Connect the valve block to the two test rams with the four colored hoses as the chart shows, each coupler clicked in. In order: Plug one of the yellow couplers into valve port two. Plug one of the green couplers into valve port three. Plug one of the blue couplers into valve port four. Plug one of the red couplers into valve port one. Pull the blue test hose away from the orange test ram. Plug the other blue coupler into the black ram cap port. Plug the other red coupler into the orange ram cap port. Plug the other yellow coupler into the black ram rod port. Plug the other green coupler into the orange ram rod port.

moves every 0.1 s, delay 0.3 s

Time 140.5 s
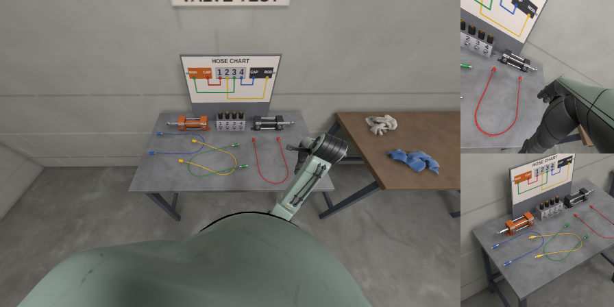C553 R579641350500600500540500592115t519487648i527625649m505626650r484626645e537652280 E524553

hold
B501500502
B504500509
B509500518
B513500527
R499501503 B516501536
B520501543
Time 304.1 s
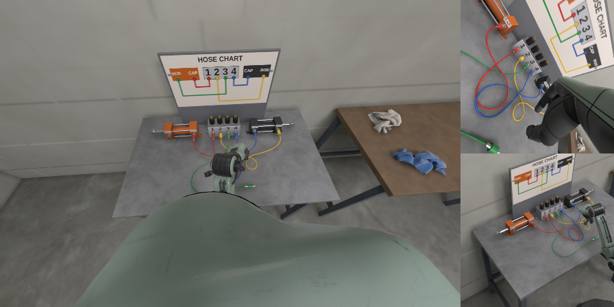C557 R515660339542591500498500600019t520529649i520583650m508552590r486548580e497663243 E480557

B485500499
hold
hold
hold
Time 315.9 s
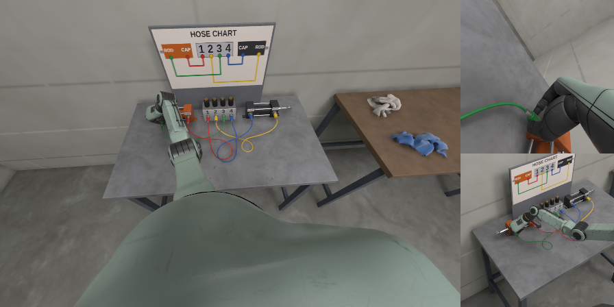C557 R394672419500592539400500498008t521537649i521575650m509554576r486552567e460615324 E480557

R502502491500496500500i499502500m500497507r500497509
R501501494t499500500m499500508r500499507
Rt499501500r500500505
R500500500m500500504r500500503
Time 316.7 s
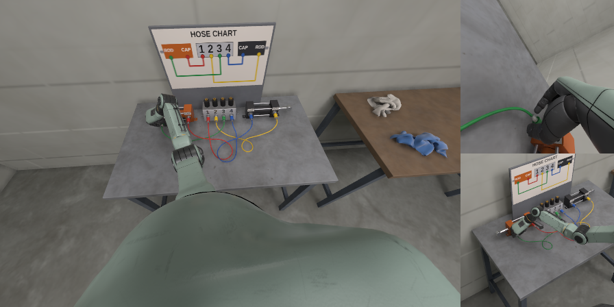C557 R395673414497592539400500492014t520533649i520580651m508552586r486549578e462620321 E480557

Rt500505500i501493500
Rt500504500i501493500
Rt500504500i501493500
Rt499500500i500496500
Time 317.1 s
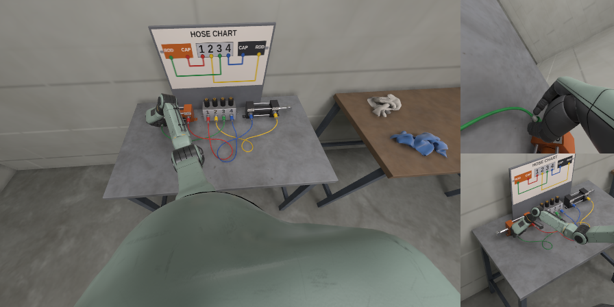C557 R395673414497592539400500492007t520537649i521574651m508553590r486549579e462620321 E480557

Rt500509497i501491496m500499498r500500499
Rt501517494i503484493m500499496r500500496
Rt502522492i504480491
Rt501513496i502487495m500500496r500500496
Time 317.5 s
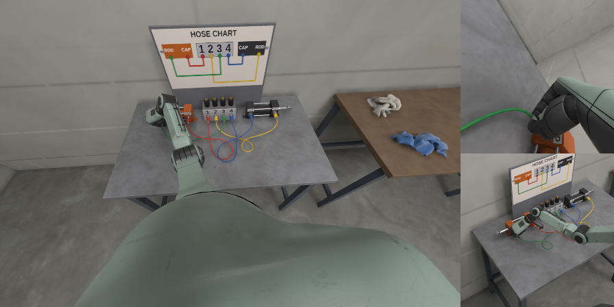C557 R395673414497592539400500492002t520539649i522568651m508553590r486549579e462620321 E480557

R500499502t500513496m500500496r500500497
R499500504t500516495i501484494m500500496r500500497
R500499507t501519493i503481492m500500496r500501497
R501499509t501522492i504478491m500500496r500501497
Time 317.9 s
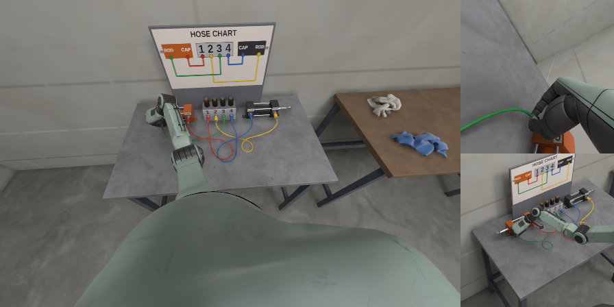C557 R395673415497592539400500492000t521542648i523566650m508552585r486549575e462619321 E480557

R502499510t501525490i505476489m500500496r500501497
R502499511t501528488i505473487m500500496r500501497
R503499512t501527489m500501497
R503498513t501527489r500501498
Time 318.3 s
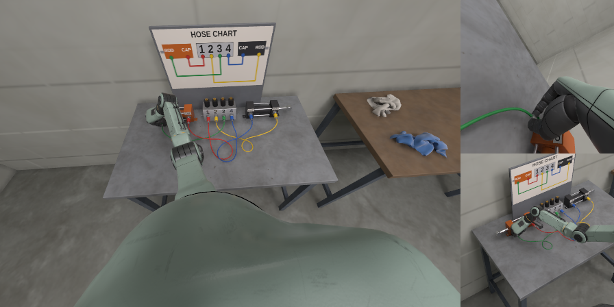C557 R395673416497592538400500492000t522542648i522566650m508552580r486550571e461617323 E480557

Rm500501499r500501499
hold
hold
R502500506
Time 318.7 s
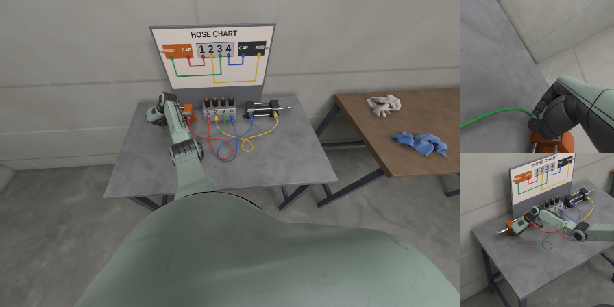C557 R395673417497592538400500492000t522543648i523566650m508553576r486551568e461615325 E480557

R501500502
R501500499
R500500498
R500499498
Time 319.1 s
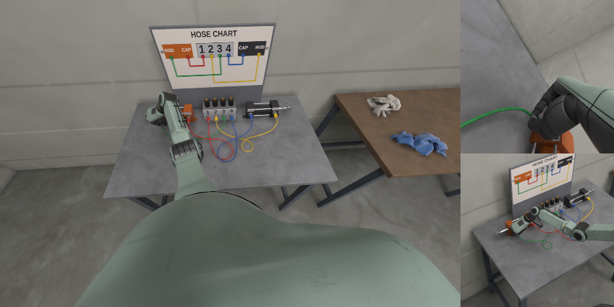C557 R395673417497592538400500492000t522543648i523566650m508554576r486551568e462615325 E480557

hold
Rt502524491i504475489
Rt503527489i505473487
R500500499t502520493i503479491
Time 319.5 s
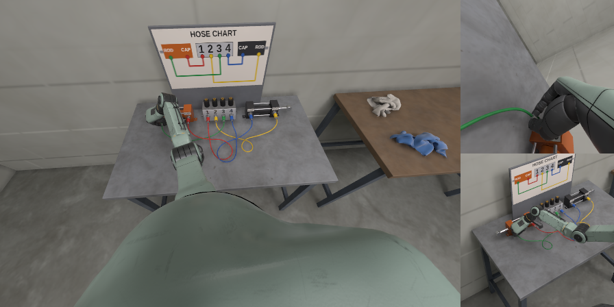C557 R395673416497592539400500492000t521543648i523566650m508554576r486551568e462618322 E480557

Rt501507498i502492497
Rt501500500i501500500
Rt500499500i500501500
Ri500501500
Rt500500499
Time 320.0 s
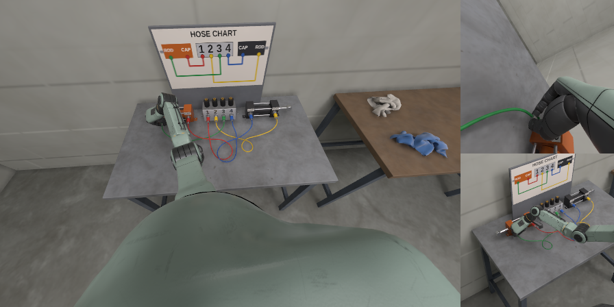C557 R395673416497592539400500492000t520542648i522567650m508554576r486551568e462618322 E480557

Rt500498499i500503499
Rt500494500i499509500m500499503r500499503
Rt500489500i498512500m500500505r500498507
Rt500488501i498513501m500497507r500497508
Rt499489501i498512500m500499508r500498508
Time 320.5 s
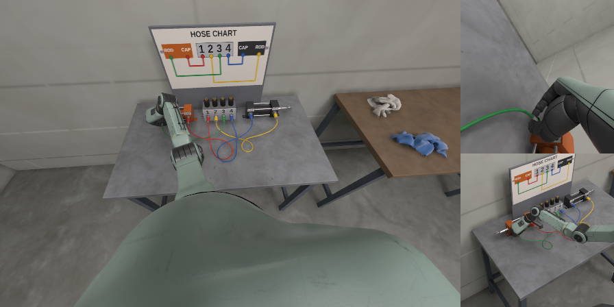C557 R395673415497592539400500492003t520539648i522569649m508554576r486551568e462618322 E480557

Rm500501505
Rt499498500m500502504r500500503
Rm500500503
Rm500500503r500500501
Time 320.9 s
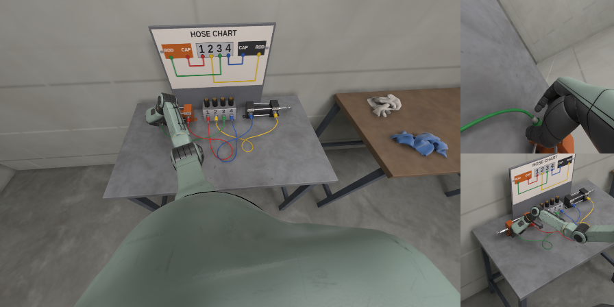C557 R395673415497592539400500492024t520526649i520585650m508551585r486548577e462618322 E480557

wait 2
Rm500500501
R501499500
R501492497
R501485492
R504479486499500501500
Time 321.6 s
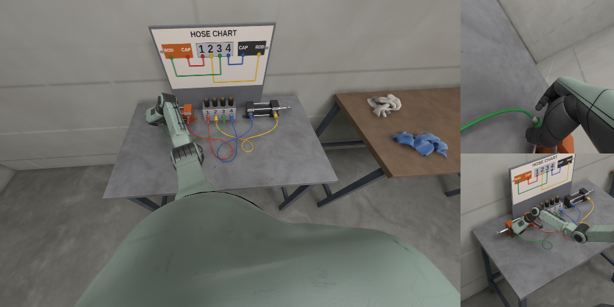C557 R395673416497592539400500492026t519525648i520588650m508553589r486548579e462618322 E480557

R507475482499501502500
R510474479498503504500
R514476475496505507500
R517478473494507509500
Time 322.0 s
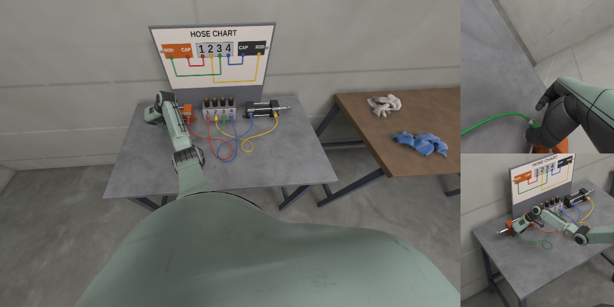C557 R396667412496592539400499492026t519525648i520588650m508552589r486548580e463622319 E480557

R518478471493507510500
R520479470495508508500
R520480468496509506500
R520480466496509505500
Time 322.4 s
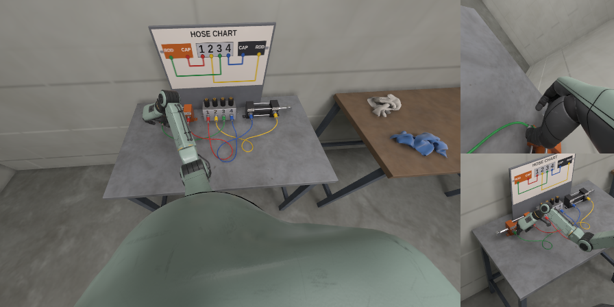C557 R401656401490593535401489500026t519525648i520588650m508552589r486548580e469633311 E480557

R521480467496509505500
R520482471496507504500
R514487479497503502500
R508493488
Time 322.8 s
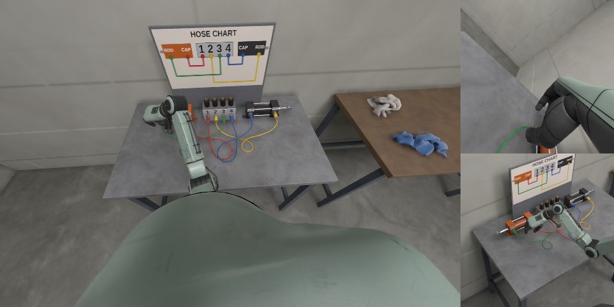C557 R411645385483594531404478515026t519525648i520588650m508552589r486548580e477645299 E480557

R503497495499501500500
R500499499
hold
hold
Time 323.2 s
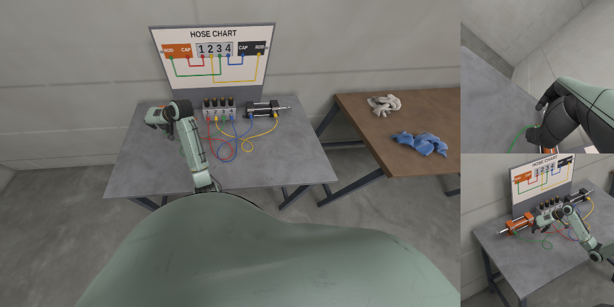C557 R416640377482594530405475520026t519525648i520588650m508552589r486548580e478648296 E480557

hold
hold
hold
hold
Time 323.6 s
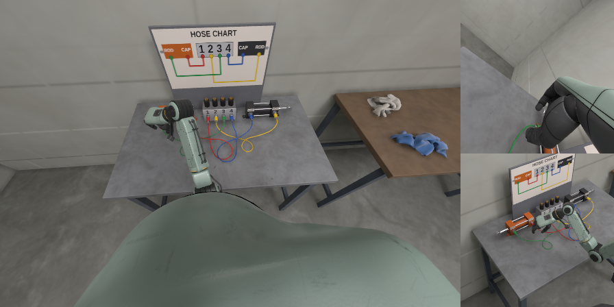C557 R416640376482594529405475521026t519525648i520588650m508552589r486548580e478648296 E480557

hold
hold
hold
hold
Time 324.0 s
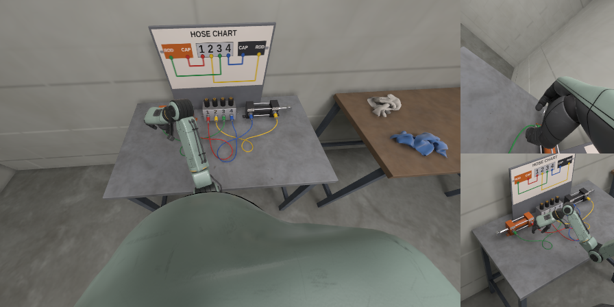C557 R416640376482594529405475521026t519525648i520588650m508552589r486548580e479648296 E480557

done
